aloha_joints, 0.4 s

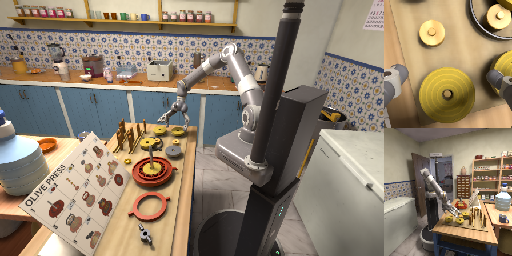R joints 28 52 35 90 -24 67 -46, 606 67 103, -21 38 -90, 86 51 1, 107, tips 0 -66 176, 30 124 157, 0 64 178, -30 124 157. Torso joints 808. Base. Camera -355 738 758, 66 -56 -49, -63 -77 3
[0.481, 0.911, 0.607, 1.578, -0.424, 1.165, -0.811, 0.70, 0.000, -0.066, 0.176, 0.030, 0.124, 0.157, 0.000, 0.064, 0.178, -0.030, 0.124, 0.157, 0.808, 0.000, 0.000, 0.000]

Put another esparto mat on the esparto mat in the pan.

[0.486, 0.965, 0.579, 1.475, -0.459, 1.232, -0.875, 0.70, 0.000, -0.067, 0.176, 0.030, 0.124, 0.157, 0.000, 0.064, 0.178, -0.030, 0.124, 0.157, 0.808, 0.000, 0.000, 0.000]
